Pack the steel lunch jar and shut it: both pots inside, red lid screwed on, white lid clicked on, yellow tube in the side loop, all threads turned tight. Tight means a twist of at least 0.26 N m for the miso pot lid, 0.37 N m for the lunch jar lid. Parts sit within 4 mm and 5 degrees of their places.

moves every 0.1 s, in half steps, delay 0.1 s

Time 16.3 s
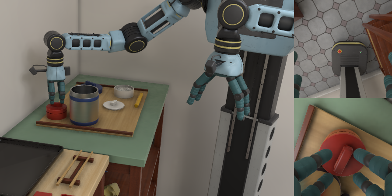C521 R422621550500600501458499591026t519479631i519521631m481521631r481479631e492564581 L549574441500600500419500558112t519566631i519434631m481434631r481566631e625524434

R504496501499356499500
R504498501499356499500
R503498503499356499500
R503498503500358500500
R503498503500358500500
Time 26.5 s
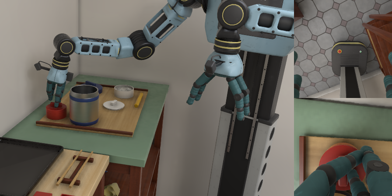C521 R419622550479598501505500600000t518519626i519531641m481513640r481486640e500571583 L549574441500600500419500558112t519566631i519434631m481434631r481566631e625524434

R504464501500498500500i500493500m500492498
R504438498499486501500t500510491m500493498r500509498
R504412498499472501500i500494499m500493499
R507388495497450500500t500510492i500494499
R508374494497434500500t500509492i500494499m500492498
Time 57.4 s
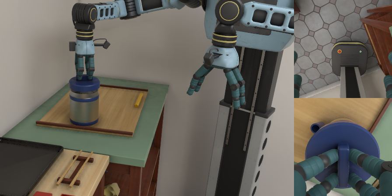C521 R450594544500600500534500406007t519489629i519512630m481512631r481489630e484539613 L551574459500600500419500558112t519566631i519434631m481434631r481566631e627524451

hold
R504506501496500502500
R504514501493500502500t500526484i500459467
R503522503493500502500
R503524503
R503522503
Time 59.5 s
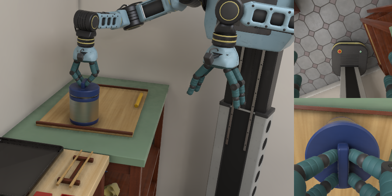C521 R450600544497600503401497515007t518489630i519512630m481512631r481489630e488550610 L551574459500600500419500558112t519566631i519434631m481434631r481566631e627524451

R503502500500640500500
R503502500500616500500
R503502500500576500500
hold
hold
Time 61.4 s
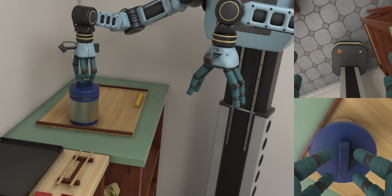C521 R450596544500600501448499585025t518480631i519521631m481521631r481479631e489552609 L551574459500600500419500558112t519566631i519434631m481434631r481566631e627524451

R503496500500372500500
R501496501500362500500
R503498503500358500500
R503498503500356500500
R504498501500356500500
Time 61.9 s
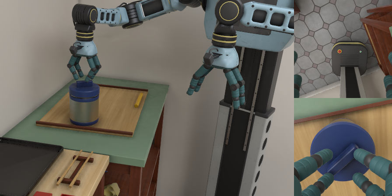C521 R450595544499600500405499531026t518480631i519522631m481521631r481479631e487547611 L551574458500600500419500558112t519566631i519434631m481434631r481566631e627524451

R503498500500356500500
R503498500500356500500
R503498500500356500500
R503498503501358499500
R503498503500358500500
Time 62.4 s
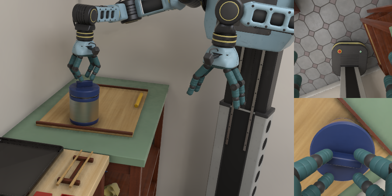C521 R450595544499600500421499439026t518480631i519522631m481521631r481479631e485543612 L551574459500600500419500558112t519566631i519434631m481434631r481566631e627524451

R503498503500358500500
R504498501500358500500
R503498500500370500500
R503498500500388500500
R501498501500424500500
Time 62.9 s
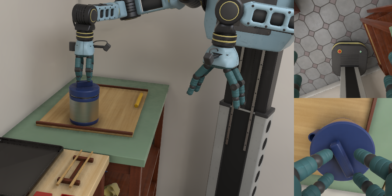C521 R450595544500600499504499400026t518480631i519522631m481521631r481479631e485540613 L551574459500600500419500558112t519566631i519434631m481434631r481566631e627524451

R504498501500456500500
hold
R504498501
hold
hold
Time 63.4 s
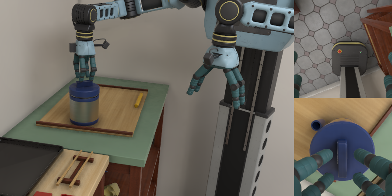C521 R450595544500600499546499411026t518480631i519522631m481521631r481479631e484539613 L551574459500600500419500558112t519566631i519434631m481434631r481566631e627524451

R501508501t500504500i500496500m500495500r500504500
R501518501501500501500
R503524503t500504500m500495500r500504500
R503524503t500504500i500496500m500495500r500504500
R504516501t500504500m500495500r500504500
R504510501500504500500t500504500i500496500m500495500r500504500
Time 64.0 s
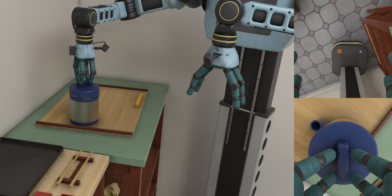C521 R450598544500600500546500411018t518484631i519518631m481516631r481483631e485540613 L551574459500600500419500558112t519566631i519434631m481434631r481566631e627524451

R504504501500526500500t500504500i500496500m500498500r500504500
R504504501500552500500t500499500m500500499r500499500
R503504500500588500500i500496500m500500499
R503504500500616500500t500507497i500493497m500489496r500508497
R501502501500634500500t500520491i500476487m500472486r500526486
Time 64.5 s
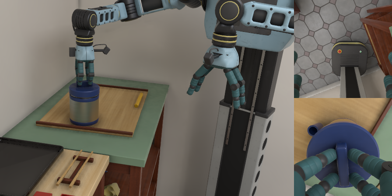C521 R450599544500600500532500405012t518485631i519513631m481515631r481486631e485541612 L551574459500600500419500558112t519566631i519434631m481434631r481566631e627524451

R503502503500642500500t500530483i500464474m500459472r500539473
R503500503500644500500t500531481i500461470m500458468r500540469
R503500500500646500500m500458468
R503500500500646500500r500539470
R503500500500646500500
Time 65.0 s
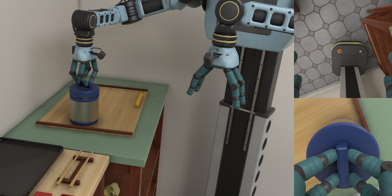C521 R450600544500600500447500415007t518488630i519511630m481513631r481489630e486544612 L551574459500600500419500558112t519566631i519434631m481434631r481566631e627524451

R503500503500646500500
R501500501500644500500
R501500501500644500500
R501500501500644500500
R504500501500646500500
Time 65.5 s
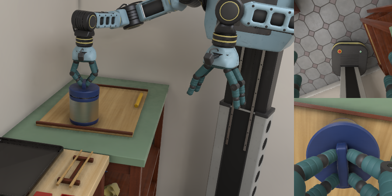C521 R450600544500600500400500506007t518488630i519511630m481512631r481489630e488549611 L551574458500600500419500558112t519566631i519434631m481434631r481566631e627524451

R504500501500642500500e512526489
R504500501500628500500
R504500501500604500500
R504500501500570500500
hold
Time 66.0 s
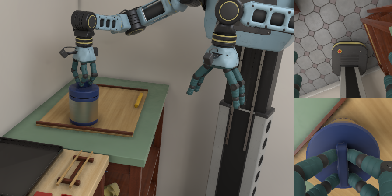C521 R450600544501600500443500582007t518488630i519511630m481512631r481489630e490554609 L551574459500600500419500558112t519566631i519434631m481434631r481566631e627524451

hold
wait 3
R503498503t500516493i500478488m500476488r500523488
Rt500499500i500499500m500501500r500501500
Rt500498500i500502500m500502500r500498500
R504498501t500496500i500504500m500504500r500496500
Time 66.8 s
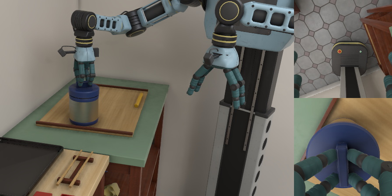C521 R450600544501600500457500590010t518486630i519512630m481514631r481488630e490555608 L551574458500600500419500558112t519566631i519434631m481434631r481566631e627524451

Rt500495500i500507500m500506500r500494500
Rt500494500i500508500m500506500r500492500
Rt500496501i500506501r500494501
hold
hold
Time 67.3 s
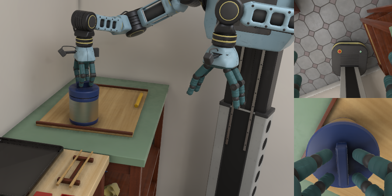C521 R450600544501600500457501590025t518479631i519520631m481521631r481479631e490555608 L551574459500600500419500558112t519566631i519434631m481434631r481566631e627524451

R501496501
R503490503
R503478503500500503500
R504472501500490503500
R504472501500472503500
R503480500500440500500
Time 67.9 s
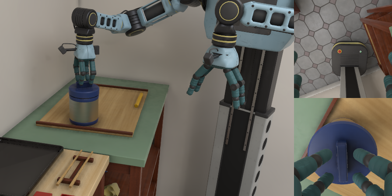C521 R450597544500600500455500589026t518479631i519521631m481521631r481479631e490554609 L551574459500600500419500558112t519566631i519434631m481434631r481566631e627524451

R504488501500406500500
R503494500500380500500
R501496501500366500500
R503498503500360500500
R503498503500358500500
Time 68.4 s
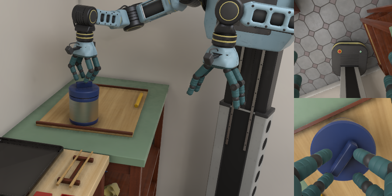C521 R450596544500600500409500541026t518479631i519521631m481521631r481479631e488550610 L551574459500600500419500558112t519566631i519434631m481434631r481566631e627524451

R503498503500356500500
R503498500499356499500
R503498500499356499500
R503498500500356500500
R503498500500356500500
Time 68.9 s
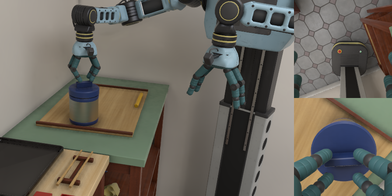C521 R450596544500600499414500449026t518479631i519521631m481521631r481479631e486545612 L551574459500600500419500558112t519566631i519434631m481434631r481566631e627524451

R504498501500356500500
R503498503500356500500
R503496503500358500500
R503498503500364500500
R503498500500378500500
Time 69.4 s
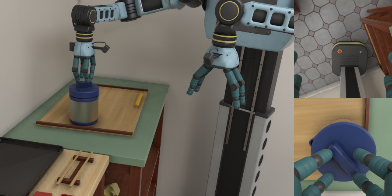C521 R450596544500600500493500400026t518479631i519521631m481521631r481479631e485541612 L551574459500600500419500558112t519566631i519434631m481434631r481566631e627524451

R503498500500404500500
hold
R504498501500472500500
hold
hold
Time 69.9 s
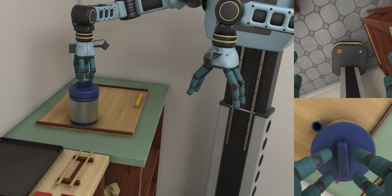C521 R450596544501600500543500410026t518479631i519521631m481521631r481479631e484540612 L551574459500600500419500558112t519566631i519434631m481434631r481566631e627524451

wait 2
R504504501t500506500i500495500m500495500r500506500
R504512501
R504520501t500506500i500495500r500506500
R501522501t500506500i500495500m500495500r500506500
R501520501t500506500i500495500m500495500r500506500
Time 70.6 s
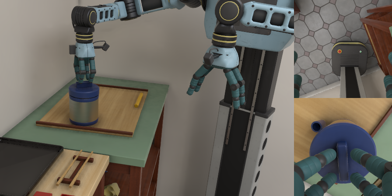C521 R450597544501600500543500410016t518484631i519517631m481517631r481484631e485540612 L551574459500600500419500558112t519566631i519434631m481434631r481566631e627524451

R503514500t500501500i500495500m500495500r500506500
R503512500500510500500i500499500m500501500r500506500
R503514500500530500500t500513494i500483492m500483492r500517492
R503516500500560500500t500525486i500468480m500467480r500532479
R503518500500592500500t500533479i500459468m500456467r500541466
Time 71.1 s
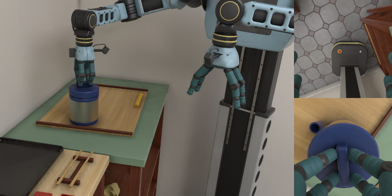C521 R450600544501600500539500408010t518486631i519512631m481515631r481490632e485542612 L551574459500600500419500558112t519566631i519434631m481434631r481566631e627524451

R503518500500618500500i500460469r500540467
R503520500500632500500t500531481r500539468
R503522500501638499500
R501524501501640499500i500460468m500458468r500539467
R501524501501640499500
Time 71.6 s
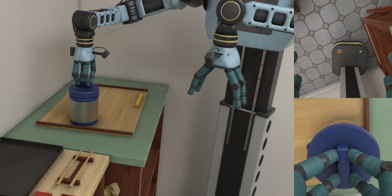C521 R450600544500600499477499403007t518488630i519511630m481514630r481491631e486544612 L551574459500600500419500558112t519566631i519434631m481434631r481566631e627524451

R501524501501640499500
R501524501500640500500
R500526503500640500500
R502526504500640500500
R502526504500640497500
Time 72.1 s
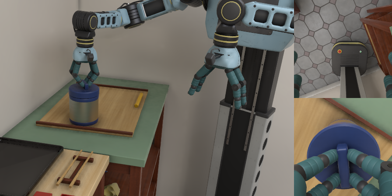C521 R450601544500600499408499460007t518488630i519511630m481514630r481491630e487548611 L552574458500600500419500558112t519566631i519434631m481434631r481566631e627524451

R502526504500634497500
R502526504500622497500
R502526504501600499500
R503526505501574499500
R503526505501556499500
